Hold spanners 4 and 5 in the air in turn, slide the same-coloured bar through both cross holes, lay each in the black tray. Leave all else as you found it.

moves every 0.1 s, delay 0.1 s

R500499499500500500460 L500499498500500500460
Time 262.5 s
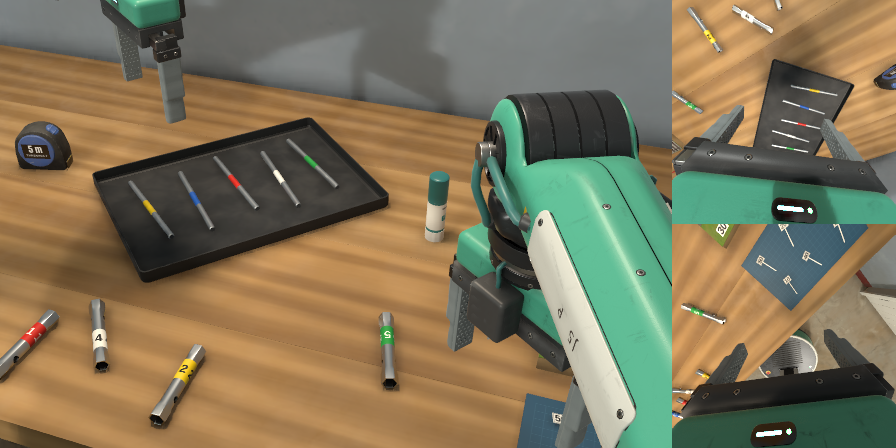C537 R533621350500600501556500417110e536578257 L447605442501600500445500583110e355566435

R500498501503500502460 L502501501500503500460
R500497506506499504460 L505505505500509500460
R501496513512497508460 L510512511500516500460
R502494521517496512477 L515518517500524500460
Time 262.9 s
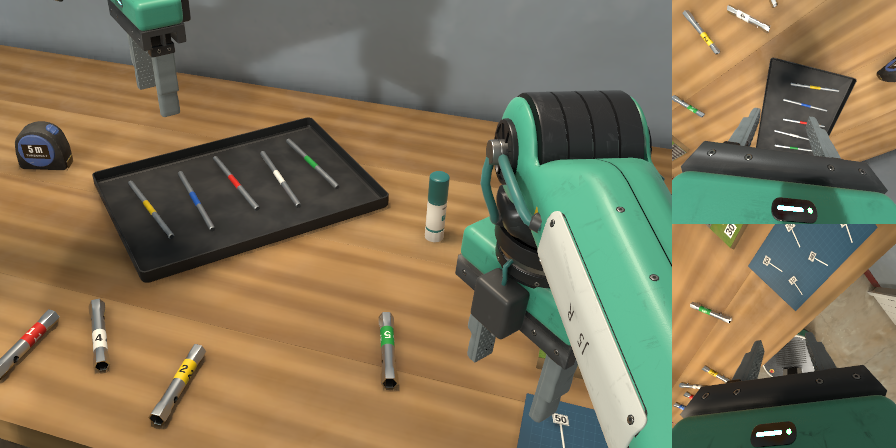C537 R533620353496600506557507418049e536579257 L449607444501600500452500588055e356566435

R503491527522496516500 L519524522500531500477
R502488532526495520500 L522527526500536500500e525505503
R502487534528495522500 L523530528501538500500
R503486534528495523500 L524529528501538499500
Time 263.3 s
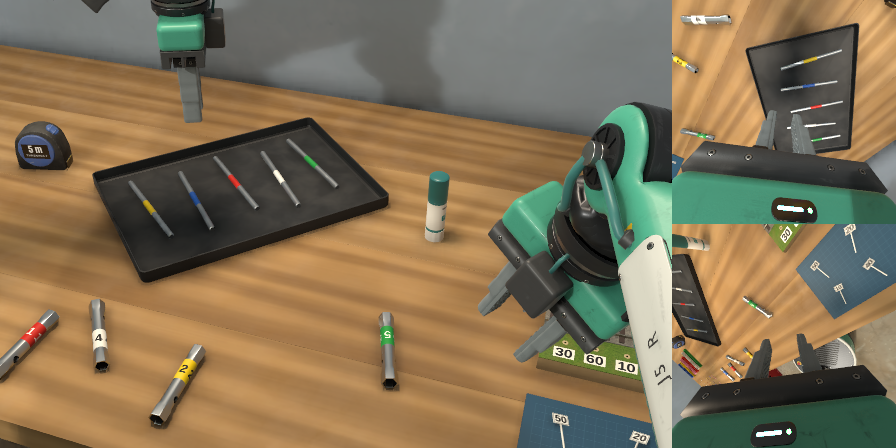C537 R534616367467585540554552434036e538592255 L459619456500600499503501600022e367569437

R503484533528494523500 L523530528500539499500
R502483533528494524500 L523530528500539499500e534511501
R502483532527494524500 L523531528501539500500
R503482531526495525500 L523530527501539499500
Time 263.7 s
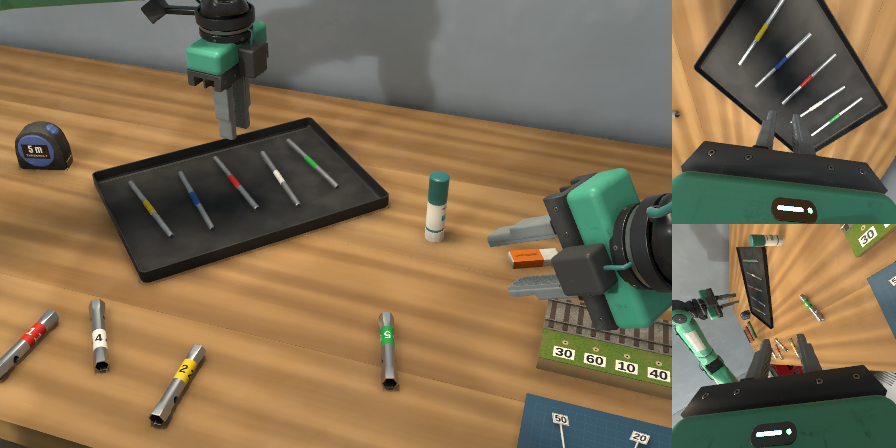C537 R535609381439549563534587465036e535608263 L469633468500600499556501583022e380574438

R504483528524495524500 L522528525501536499500
R503485524521495522500 L519525523501532499500
R502487518516496517500 L515519518501526499500
R501490511511498512500 L510513512501519500500e524509495
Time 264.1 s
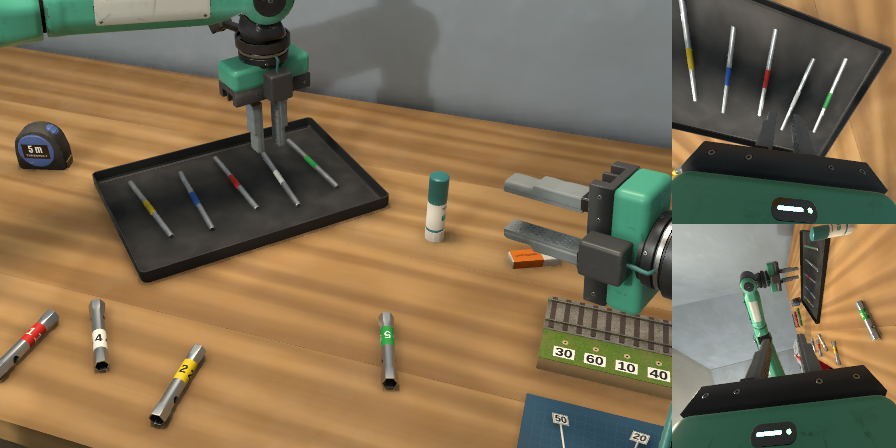C537 R537604391426512566508599492036e530616275 L476643477500600499585500552022e390580437

R500493505507499507500 L506506505501511500500e517504496
hold
L500499499
hold
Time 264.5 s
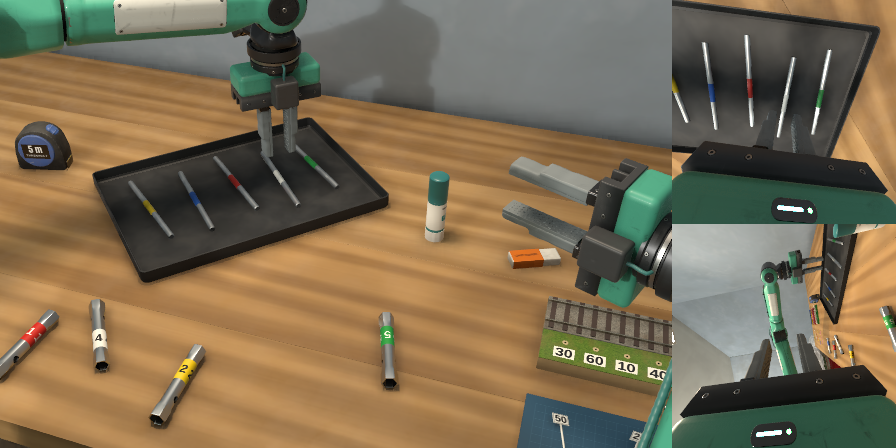C537 R538602393425500566500600500036e526618281 L478646480500600500592500540022e395582436

hold
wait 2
R499498497 L499497497
R499497497
R499498497 L499497498
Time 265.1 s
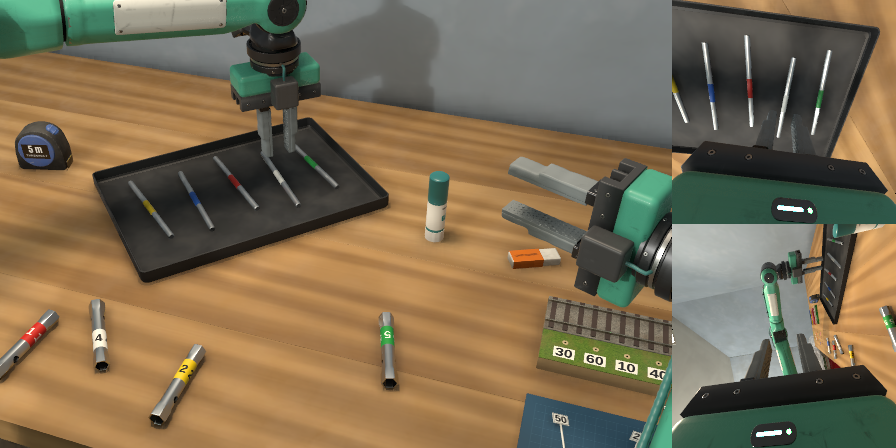C537 R538602393425500566500600500036e526618281 L478646479500600500592500540022e395582436

hold
hold
L497496505
L494494511
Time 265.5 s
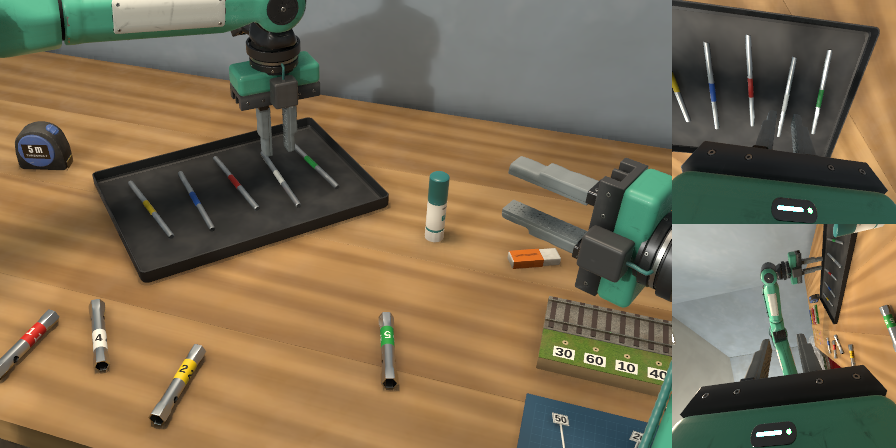C537 R538602393425500566500600500036e526618281 L478646480500600500592500540022e395582436

L492493514
L493494512
L495495507
hold
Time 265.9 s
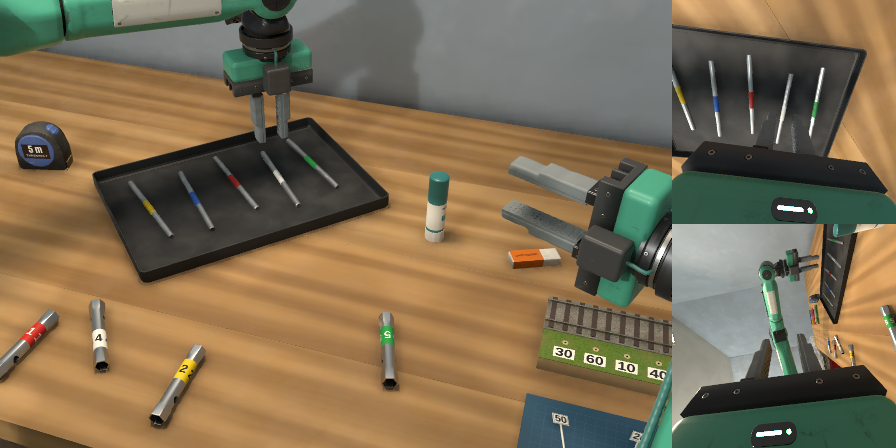C537 R538602393425500566500600500036e526618281 L476644485500600500592500540022e396582436

hold
hold
L502504494
L504510489
L504517486500501500500
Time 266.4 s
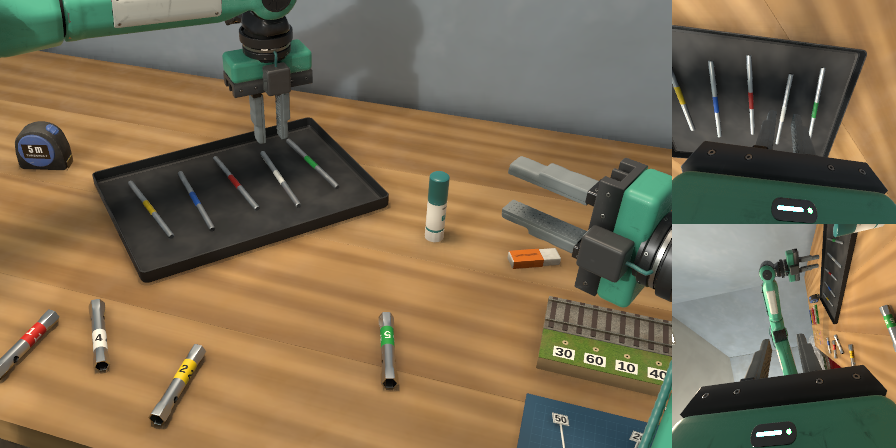C537 R538602393425500566500600500036e526618281 L476645484500600500592500540022e395583436

L504520488
L502518492e506508499
L501512496e506504498
L500505498
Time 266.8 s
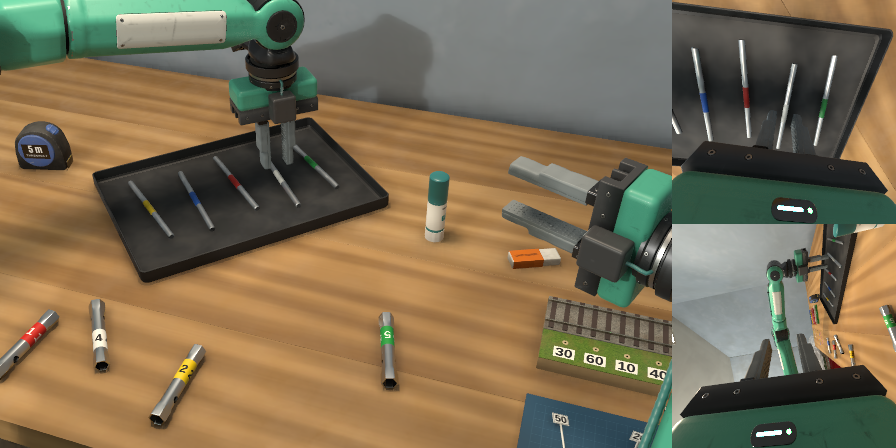C537 R538602393425500566500600500036e526618281 L478653481500600500592500539022e396585436

hold
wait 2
L499499498
L499501498
L499502499
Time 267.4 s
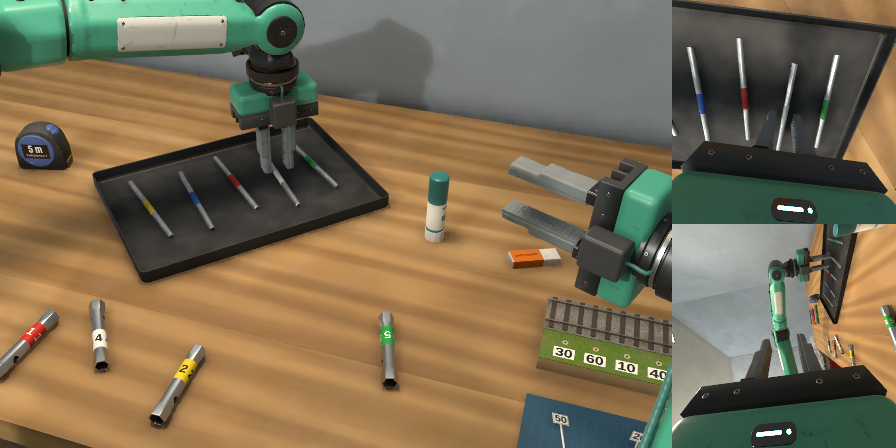C537 R538602393425500566500600500036e526618281 L478654481500600500592500539022e396586436

L499503499
hold
L500499498
hold
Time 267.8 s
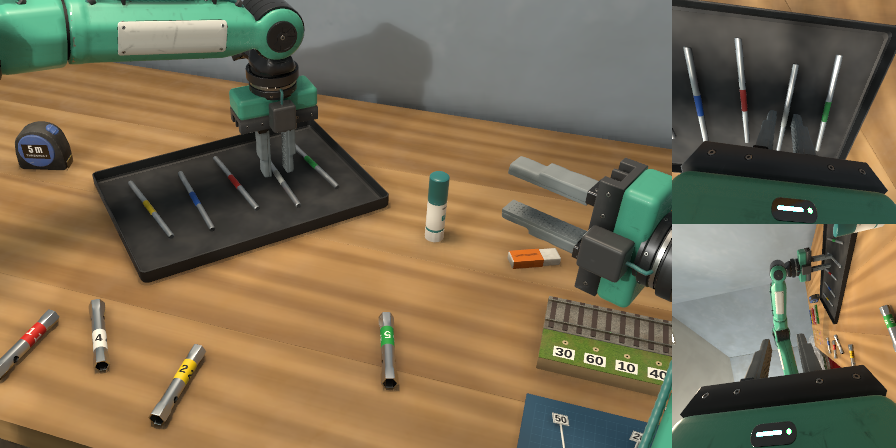C537 R538602393425500566500600500036e526618281 L477655481500600500592500539022e396586436

hold
hold
L500502497
L501506496
L502508496501499500500
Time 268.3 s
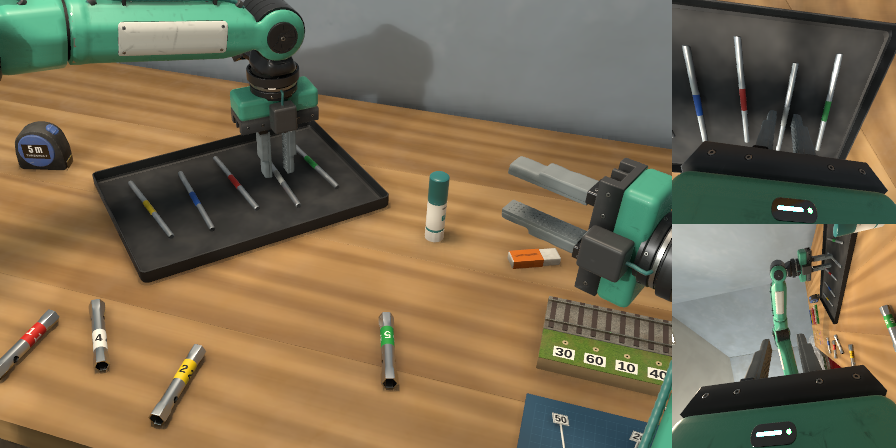C537 R538602393425500566500600500036e526618281 L478657480500600500592500539022e396587436

L502506497
L501502497
hold
hold
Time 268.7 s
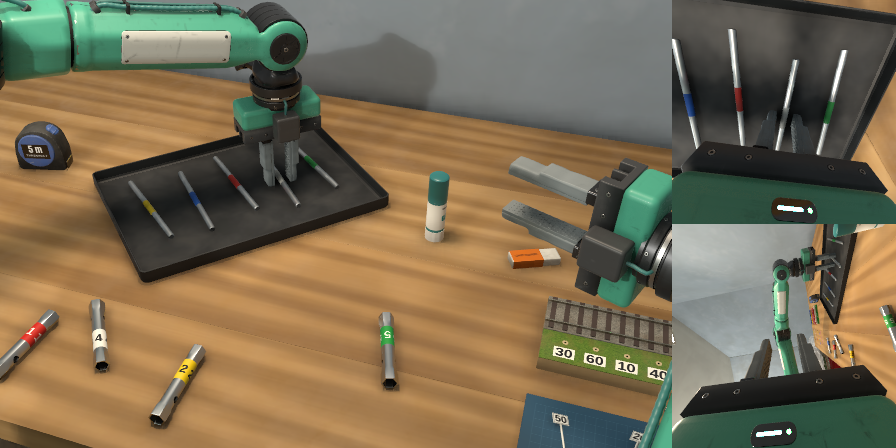C537 R538602393425500566500600500036e526618281 L479658480500600500592500540022e396588436

hold
L499500498
L499501498
L499502499
L500503499
L500498499
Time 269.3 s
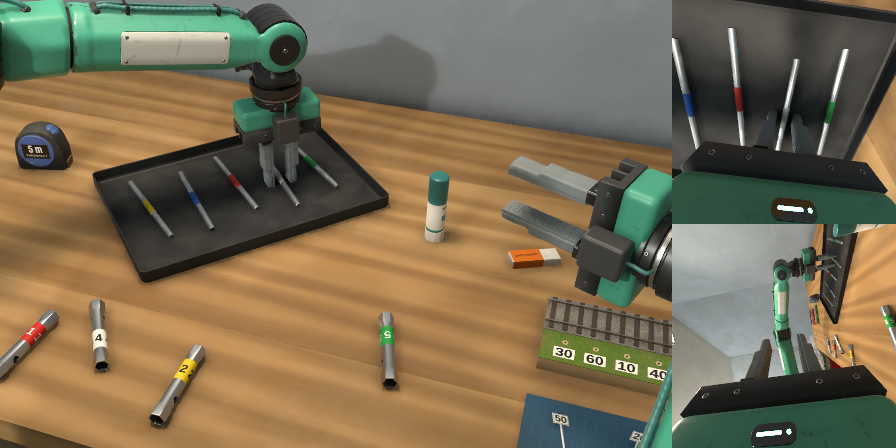C537 R538601393425500566500600500036e526618281 L478659480500600500592500540022e396588436

hold
hold
L499499498
hold
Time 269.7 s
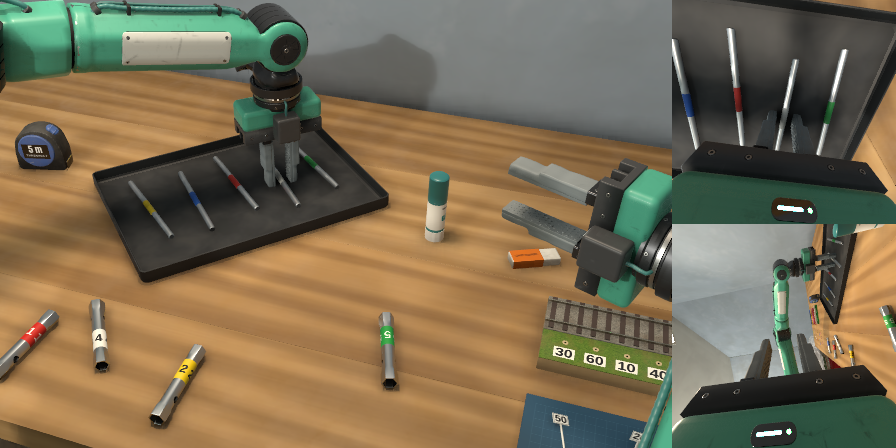C537 R538602393425500566500600500036e526618281 L479659480500600500592500540022e396588436

hold
L499499499500500500478
hold
hold
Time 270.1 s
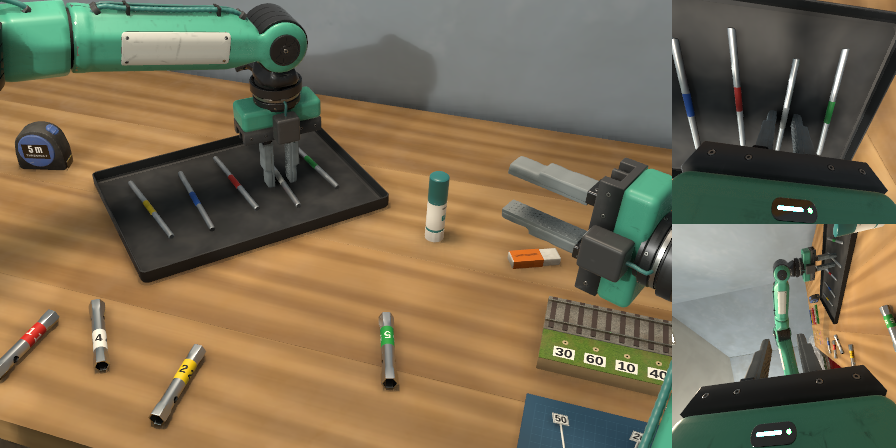C537 R538602393425500566500600500036e526618281 L479659480500600500592500540016e396588436

hold
L500495498
L500488497
L502478494500499500500
